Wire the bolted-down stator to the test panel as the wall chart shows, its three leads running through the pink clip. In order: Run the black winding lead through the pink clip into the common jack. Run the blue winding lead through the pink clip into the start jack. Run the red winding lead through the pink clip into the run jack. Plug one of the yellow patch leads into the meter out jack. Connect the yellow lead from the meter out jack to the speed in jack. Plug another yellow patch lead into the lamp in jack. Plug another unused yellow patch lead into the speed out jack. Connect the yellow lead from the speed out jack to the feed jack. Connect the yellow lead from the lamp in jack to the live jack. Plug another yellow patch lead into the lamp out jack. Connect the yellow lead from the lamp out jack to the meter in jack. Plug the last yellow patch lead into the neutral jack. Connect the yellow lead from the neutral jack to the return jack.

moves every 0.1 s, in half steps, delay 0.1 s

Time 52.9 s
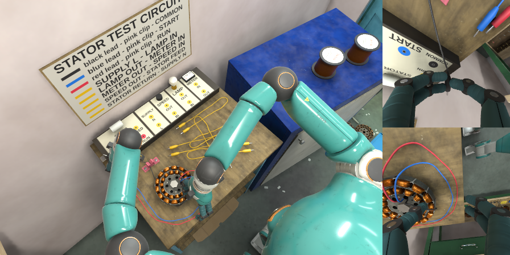C562 R495720295479597486557500418072t500454646i512544646m488544646e554645358 L423720335452587511474498403004t500514630i512494631m488493632e462656255

R473500483
R471500486
R469500490
R470500492
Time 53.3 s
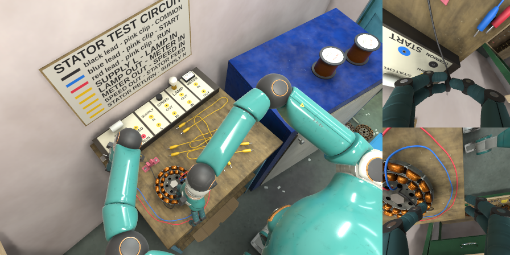C562 R489720291479597486556500417072t500454646i512544646m488544646e550646353 L423720335452587511474498403004t500514630i512494631m488493632e462656255

R470500497
R469500501
R468500507
R471500510e489504486
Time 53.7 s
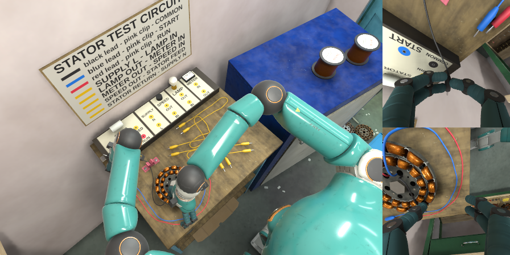C562 R482720290479597486556500417072t500454646i512544646m488544646e547649350 L423720335452587511474498403004t500514630i512494631m488493632e462656255

R475500510 Li500508495m500515489
R480500508
R488500506
hold
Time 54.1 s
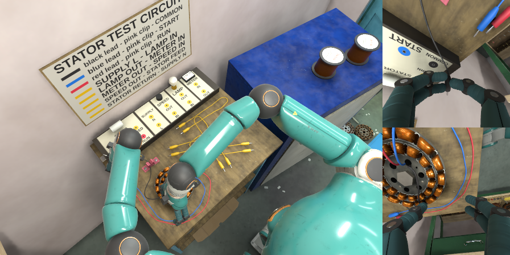C562 R477720292479597486557500418072t500455646i512544646m488544646e545650348 L423720335452587511474498403004t500514630i512494631m488493632e462656255

hold
hold
hold
L500496500503496493500
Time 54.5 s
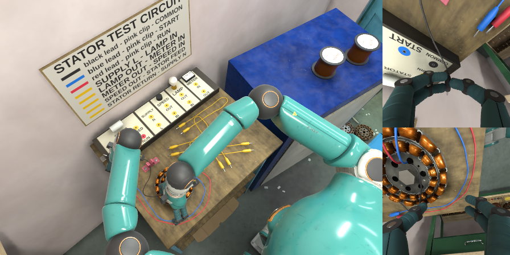C562 R476720292479597486556500417072t500454646i512544646m488544646e545650348 L423720335452587511474498403004t500514630i512494631m488493632e462656255

L497492501510494485500
L497486501516490472500
L497484501521488461500
L496484503528488456500
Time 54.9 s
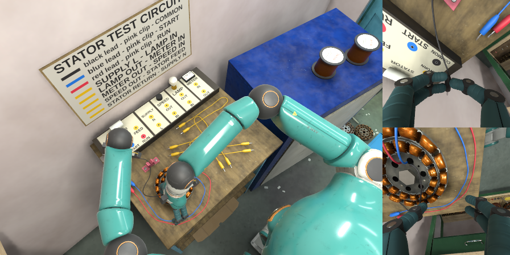C562 R476720292479597486556500417072t500454646i512544646m488544646e545650348 L423718335465592517481510402004t500514630i512494631m488493632e461657253

L498488504531490453500
L497490505533494454500t500484488i500509495m500516489
L499494506537496456500
L500498509540496457500i500508495
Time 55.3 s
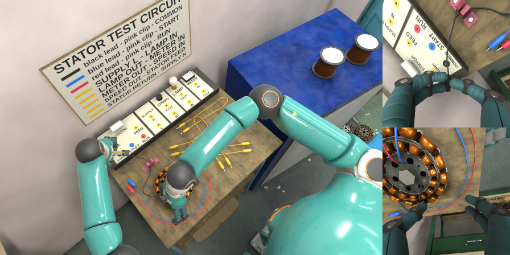C562 R476720292479597486556500417072t500454646i512544646m488544646e545650348 L423716337496593537495537407004t500514630i512494631m488493632e458662248

L502502510540494459500t500483487i500510494m500517488
L502502510540492459500t500484488i500509495m500516489
L502502510540490459500
L501504507538484458500t500483487i500510494m500517488
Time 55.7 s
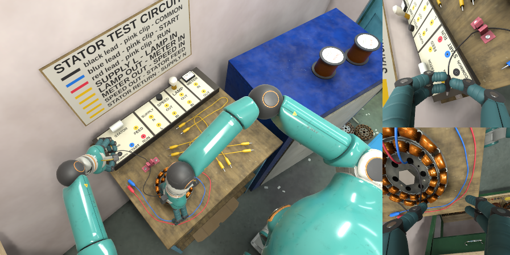C562 R476720292479597486556500417072t500454646i512544646m488544646e545650348 L424715339520575563516561423004t500514630i512494631m488493632e455672241

L503504508533480458500i500509494
L504502506528480456500t500484488m500516489
L504500506522478453500i500509495
L504500506519476451500t500485489i500508495
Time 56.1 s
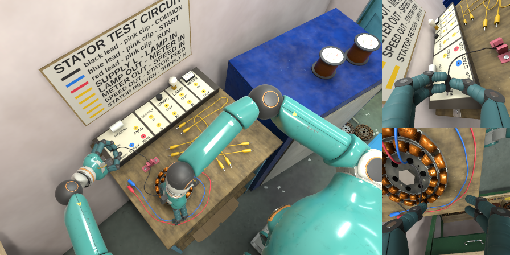C562 R476720292479597486556500417072t500454646i512544646m488544646e545650348 L425715342529547583552566445004t500514630i512494631m488493632e454685234

L502498505515476450500
L503498504513478449500t500484488i500509495
L503498504510480447500t500485489i500508495
L501500503508480446500
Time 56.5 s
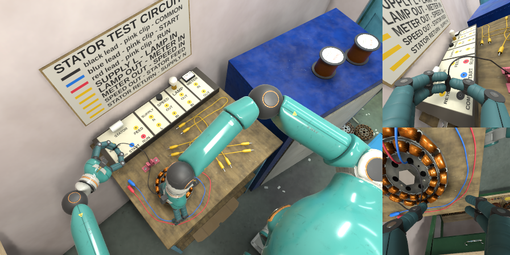C562 R476720292479597486556500417072t500454646i512544646m488544646e545650348 L425714343529529591579548460004t500514630i512494631m488493632e454691230

L503498504505482447500e502514486
L502500501504484451500e500500487
L501500498504486455500e497496488
L501506498502490468500
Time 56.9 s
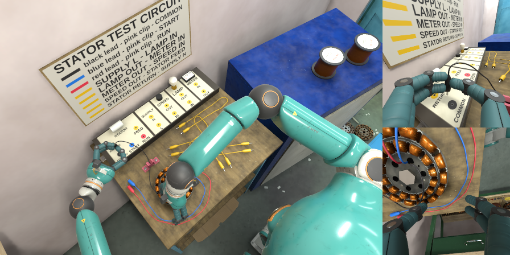C562 R476720292479597486556500417072t500454646i512544646m488544646e545650348 L426713343525515596595514473004t500514630i512494631m488493632e454694227

L502506501501496480500
hold
L500500500501500498500
L500500500
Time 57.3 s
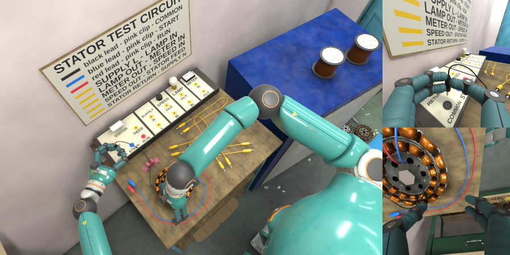C562 R476720292479597486556500417072t500454646i512544646m488544646e545650348 L426714343523512597597502476004t500514630i512494631m488493632e454694226

hold
L500502500e500494500
L499504497e498492499
L498508495e499494497
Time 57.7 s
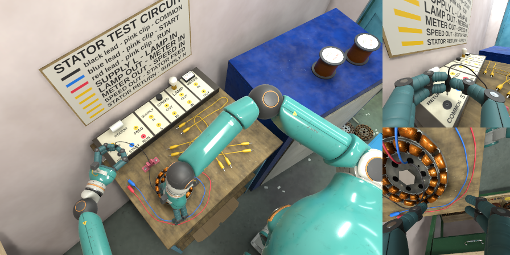C562 R476720292479597486556500417072t500454646i512544646m488544646e545650348 L426715343523511597597502477004t500514630i512494631m488493632e454694226

L501516494e499500497
L500516496501500498500e501502498
L499518497e502506501
L498514499e504508502
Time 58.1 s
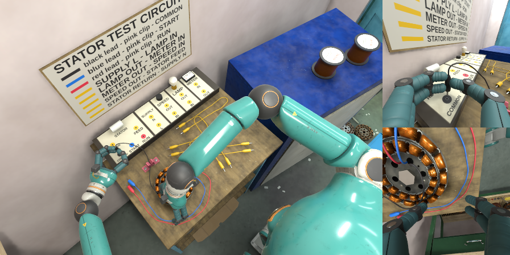C562 R476720292479597486556500417072t500454646i512544646m488544646e545650348 L426718342523511597597501477004t500514630i512494631m488493632e454694226

L500514500
L500514500
L500514500
L502512501t500483487i500510493
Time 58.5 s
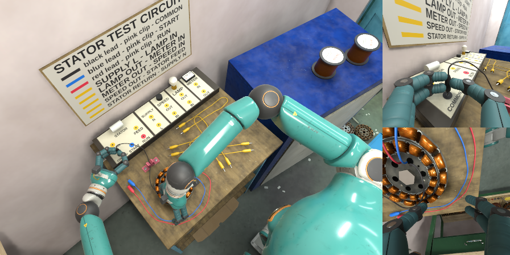C562 R476720292479597486556500417072t500454646i512544646m488544646e545650348 L426720342523511597597501477004t500514630i512494631m488493632e454695227

Lt500481485i500512492m500518487
Lt500480484i500513491m500520486
hold
hold
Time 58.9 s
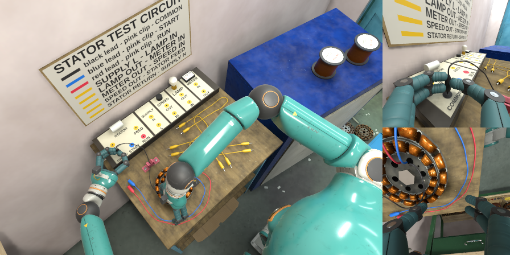C562 R476720292479597486556500417072t500454646i512544646m488544646e545650348 L426720342523510597597501477004t500514630i512494631m488493632e455696227

L500512500
L500516500
L500516500
L500518500
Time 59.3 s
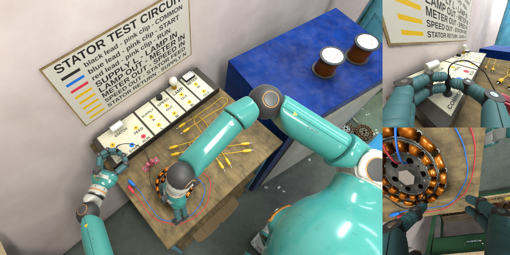C562 R476720292479597486556500417072t500454646i512544646m488544646e545650348 L426721342523510597597502477004t500514630i512494631m488493632e455696227

L500518500
hold
hold
L500524500
L500530500
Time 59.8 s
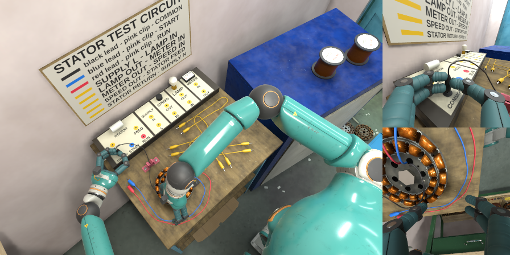C562 R476720292479597486556500417072t500454646i512544646m488544646e545650348 L426721342523510597597502476004t500514630i512494631m488493632e455697227

L500536500
L500542500t500480485i500514489m500518488
L500540500
L500532500
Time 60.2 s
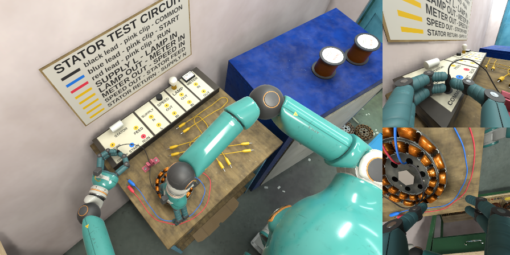C562 R477720292479597486556500417072t500454646i512544646m488544646e545650348 L425723341523509597597502477004t500514631i512494631m488493631e455698228

L500522500
L500510500
L500504500
L500498500
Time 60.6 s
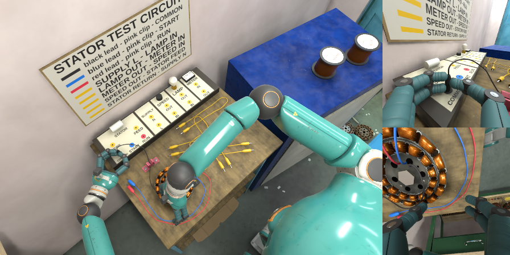C562 R476720292479597486556500417072t500454646i512544646m488544646e545650348 L425723341523510597597501477004t500514631i512494631m488493632e455697227

hold
L499502502t500481486i500513491m500517489
Lt500484489i500510493m500514491
Lt500484488
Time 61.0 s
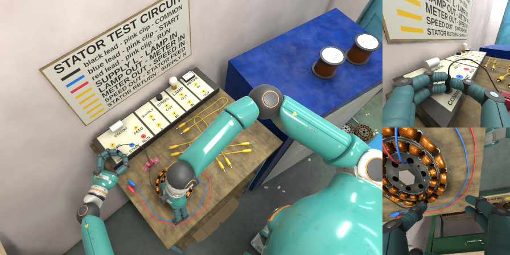C562 R476720292479597486556500417072t500454646i512544646m488544646e545650348 L425723341523511597597501476004t500514631i512494631m488493632e455697227

Lt500484489
Lt500484488
Lt500481486i500513491m500516489
R497502505 Lt500480484i500514490m500518488
R492502512
R491500520
R491500524
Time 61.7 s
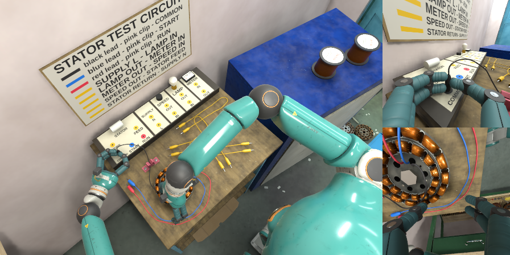C562 R476720293479597486557500418072t500454646i512544646m488544646e545650348 L425723341523511597597501477004t500514631i512494631m488493632e455697227

R492496521
R498490514
R503476504
R511460501
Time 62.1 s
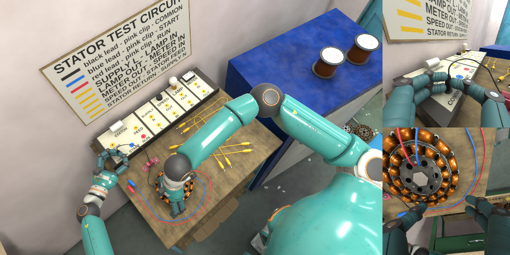C562 R474718298479597486556500417072t500454646i512544646m488544646e546650350 L425723341523511597597501476004t500514631i512494631m488493632e455697227

R526452515
R540450532
R553448547
R561448558
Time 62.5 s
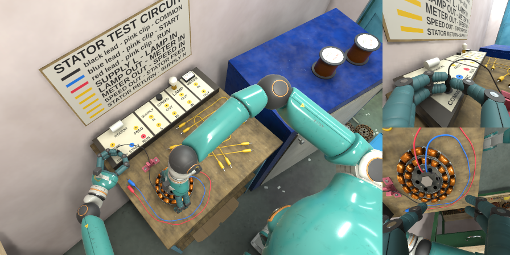C562 R480709301479597486556500417072t500454646i512544646m488544646e551645354 L425723341523511597597501476004t500514631i512494631m488493632e455697227

R564452562
R565462564
R567474570
R569482573
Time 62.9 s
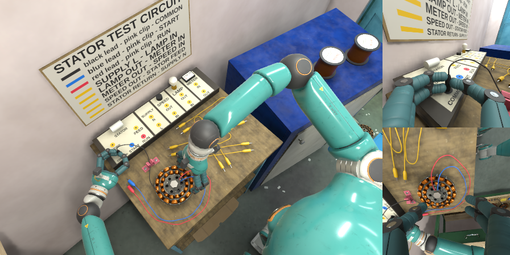C562 R493699314478597486556500417072t500454646i512544646m488544646e566639366 L425723341523511597597501476004t500514631i512494631m488493632e455697227

R568484575e585494545
R567486574
R567486572
R566486571
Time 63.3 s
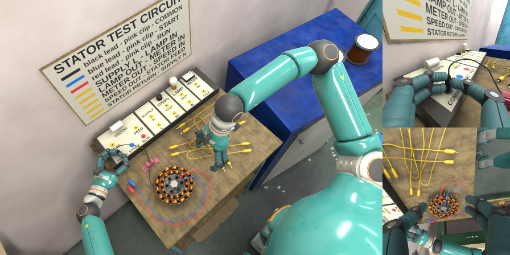C562 R508695330479597486556500417072t500454646i512544646m488544646e585639377 L425723341523511597597501477004t500514631i512494631m488493632e455697227

R553490556
R536494540
R517496519
hold
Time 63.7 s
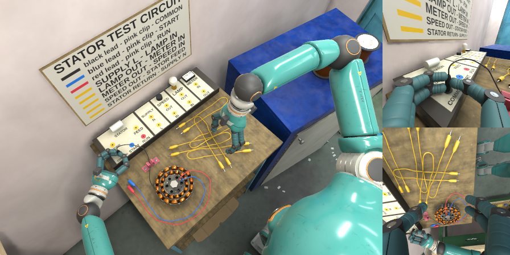C562 R520692342479597486556500417072t500454646i512544646m488544646e600641382 L425723341523511597597501477004t500514631i512494631m488493632e455697227

hold
R497500501
Lt500484489i500510493m500514491
Lt500494497i500504498m500505498
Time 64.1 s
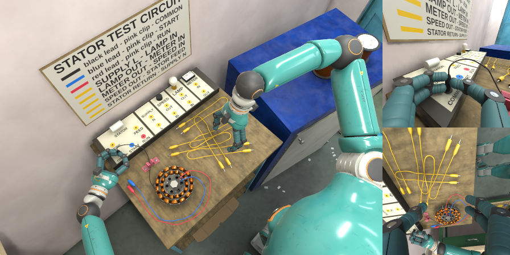C562 R521692343479597486556500417072t500454646i512544646m488544646e601641382 L425723341523511597597501477004t500514631i512494631m488493632e455697227

L500504500t500501500i500499500m500499500
Lt500502500i500498500m500498500
Lt500504500i500496500m500496500
L501498503t500505500i500495500m500495500
L500492500t500510499i500487500m500487499
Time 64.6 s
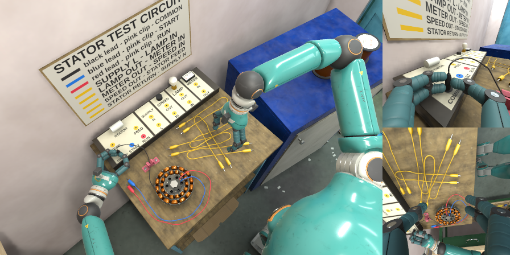C562 R521692343479597486556500417072t500454646i512544646m488544646e601641382 L425723341523511597597501477007t500516631i512492631m488491632e455697227

L499486493t500507499i500487500m500487499
L498480486t500504499
L493472472m500495500
L491464458499500502500t500499500
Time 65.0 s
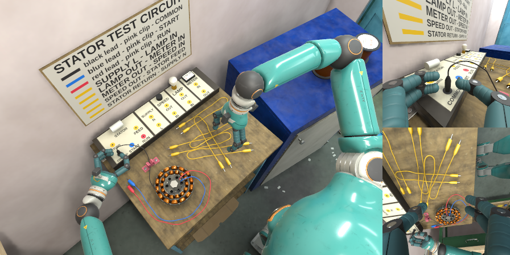C562 R521692343479597486556500417072t500454646i512544646m488544646e601641382 L425721340523511597597501477028t500524630i512480631m488479631e454696225

L491460454499504511500i500499500e494456462
L490460460499508521500
L494468475497514534500
L502482487495518544500
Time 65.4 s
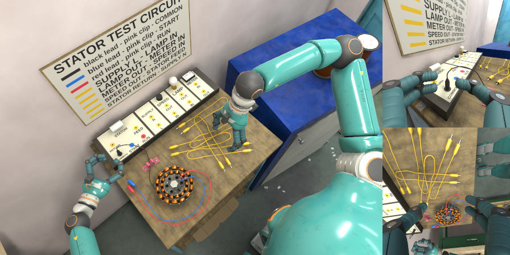C562 R521692343479597486556500417072t500454646i512544646m488544646e601640382 L423712331524513596596509474029t500524630i512478631m488477631e453687217

L505484494495522548500
L508486493494524550500
L508490493494526550500
L511492492492528549500
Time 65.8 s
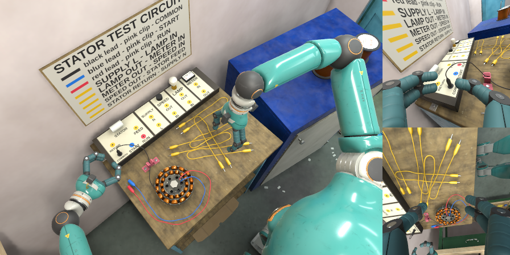C562 R521692343479597486556500417072t500454646i512544646m488544646e601641382 L424709328533529590579544457029t500524630i512478631m488477631e453680220

L513494491490530548500
L514492489490530548500
L517494488489532546500
L517496488488534543500
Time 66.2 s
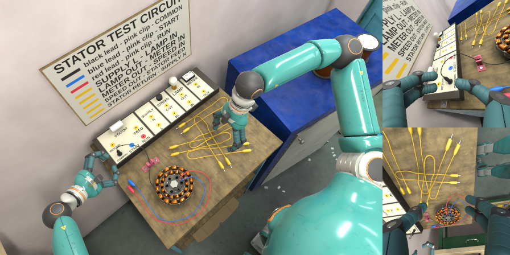C562 R521692343479597486556500417072t500454646i512544646m488544646e601640382 L427708326538548579547564439029t500524630i512478631m488477631e453673222

L517498488488534543500
L517498488488534543500
L517496488486536542500
L519498489487538540500
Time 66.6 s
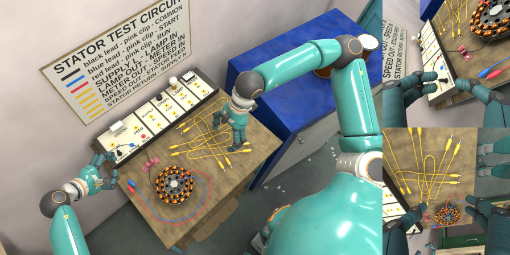C562 R521692343479597486556500417072t500454646i512544646m488544646e601641382 L431708323538565566512567427029t500524630i512478631m488477631e453669224

L520500490486540538500
L519502489484540539500
L516502490485540537500
L516504490484542534500
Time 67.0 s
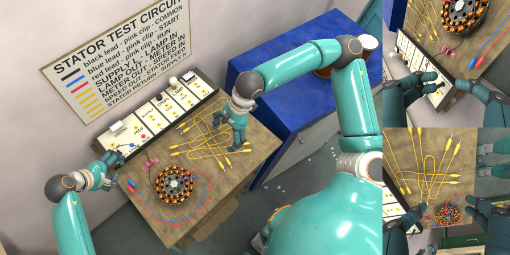C562 R521692343479597486556500417072t500454646i512544646m488544646e601641382 L434708320533582547470557423029t500524630i512478631m488477631e454663228

L515508492482542533500
L516512494482542533500
L514518493482544533500
L512522494481544531500
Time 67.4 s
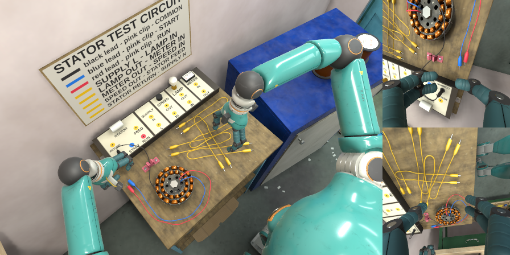C562 R521692343479597486556500417072t500454646i512544646m488544646e601641382 L438710318523594527435535433029t500524630i512478631m488477631e455659234

L511528496478544527500
L510534498479540525500
L506538501483534523500
L502538501486526515500
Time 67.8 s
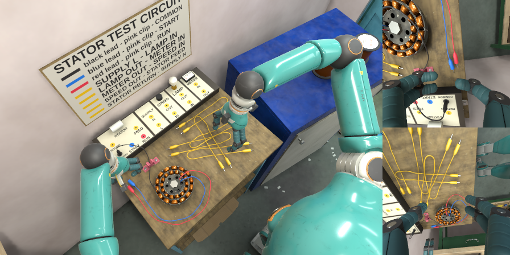C562 R521692343479597486556500417072t500454646i512544646m488544646e601641382 L439716316508599508411510455029t500524630i512478631m488477631e456658240

L501534498491514509500
L500524500496506503500
L502512501
L500504500500500500500
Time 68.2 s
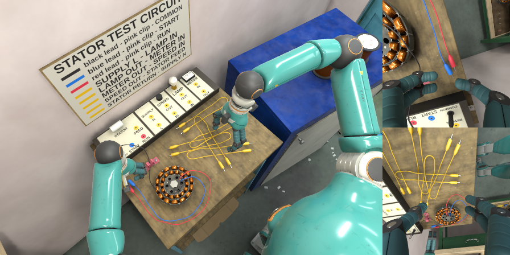C562 R521692343479597486556500417072t500454646i512544646m488544646e601641382 L440723316500600500406500467029t500524630i512478631m488477631e457660243

hold
hold
L495508502503500495500t500496500i500504500m500504500
L489516504506498487500t500495500i500505500m500505500
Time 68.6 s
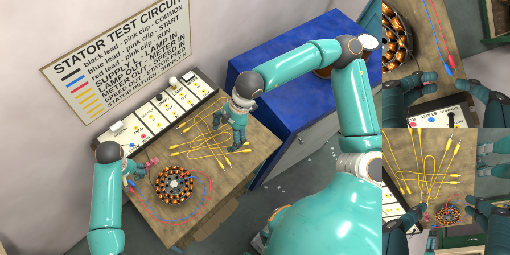C562 R521692343479597486556500417072t500454646i512544646m488544646e601641382 L440724316501600500406501467029t500523630i512478631m488477631e457660243

L484524506507498481500i500505500m500505500
L480528508509500477500t500496498i500503499m500503499
L485534508509500477500t500499500i500501500m500502500
L491532505507500481500t500497497i500505498m500505498
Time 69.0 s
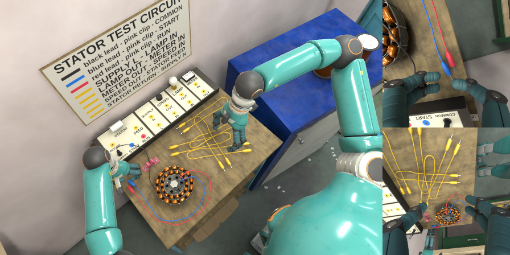C562 R521692343479597486556500417072t500454646i512544646m488544646e601641382 L436729317515599506407516467018t500518629i512483630m488482630e456665245

L497528501503500488500t500491495i500510496m500510496
L502522501503500495500t500501501i500500501m500499501
L503514504
L506506505500502500500i500494502
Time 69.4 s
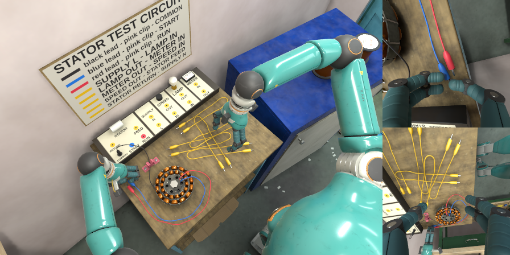C562 R521692343479597486556500417072t500454646i512544646m488544646e601641382 L436735318523597508409525467010t500514627i512488629m488487629e456671247

L513502511500504500500t500502501
L517502515500504500500i500497501m500499500
L518498513499504502500
L516492508498504504500
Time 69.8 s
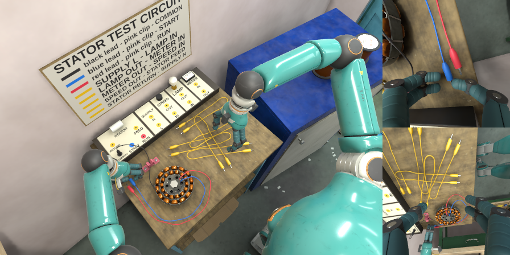C562 R521692343479597486556500417072t500454646i512544646m488544646e601641382 L440735321523597507408524470018t500518629i512483630m488483631e457671249

L509484495496502513500
L504480482492500525500
L505480480492500530500i500501500
L506484483492500527500
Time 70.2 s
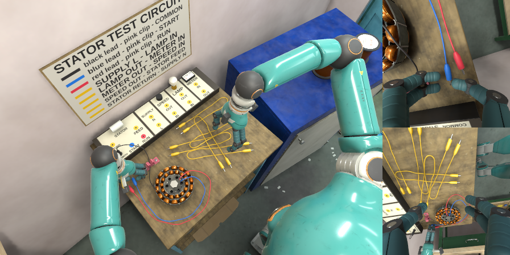C562 R521692343479597486556500417072t500454646i512544646m488544646e601641382 L441732319510599504405511470018t500518629i512483630m488483631e456667246

L504492491494500517500
hold
L500500500
hold
